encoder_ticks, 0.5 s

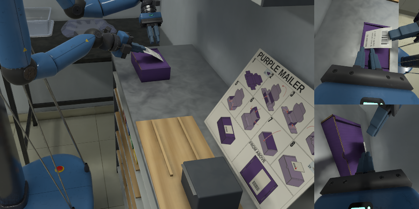R joints -44 -8 104 -41 -37 141, 499 61 113, 88 29 -37, 38 1 92, 0. L joints 9 22 80 46 -103 93, 573 137 116, 5 -71 -71, -100 -4 -3, 16. Torso joints 750. Base. Camera 249 -1126 637, 22 81 -55, 97 -24 4
1552,1959,3229,1578,1626,3652,0,2154,2299,2963,2574,882,3101,16,750,0,0,2048

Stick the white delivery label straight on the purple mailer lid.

1544,1955,3164,1501,1669,3746,0,2075,2287,2939,2564,964,3127,16,750,0,0,2048
